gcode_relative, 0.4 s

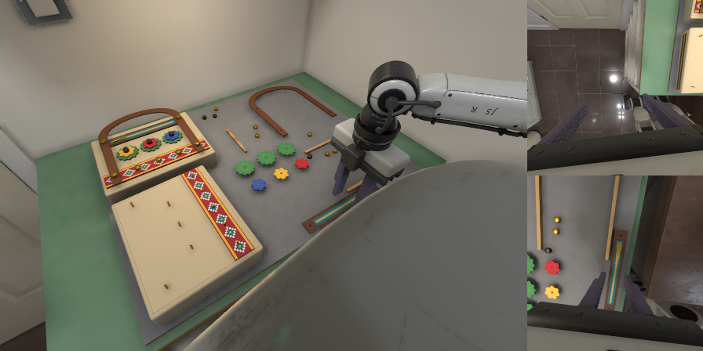R 257 -410 44, 0 0 -100, -99 15 0, 44. L 380 300 247, 0 0 -100, 0 -100 0, 128. Base. Head -41 48. Camera 129 -52 490, 50 -44 -75, -66 -75 0

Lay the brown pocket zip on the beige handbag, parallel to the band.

T1 G91 G1 X-0.3 Y-0.4 Z-5.6
